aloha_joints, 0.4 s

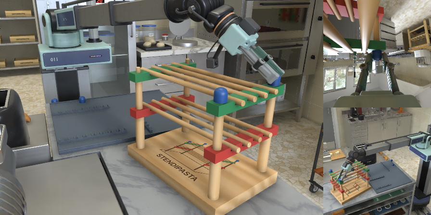R joints -13 96 282 282 18 -47 157, 1199 313 274, 68 38 -62, -49 87 0, 25. Torso joints 701. Base. Camera 1680 -160 437, -86 37 -36, 40 92 0
[-0.224, 1.673, 0.282, 0.282, 0.310, -0.817, 2.747, 0.26, 0.701, 0.000, 0.000, 0.000]

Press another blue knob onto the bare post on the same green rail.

[-0.224, 1.672, 0.281, 0.281, 0.310, -0.814, 2.745, 0.00, 0.701, 0.000, 0.000, 0.000]
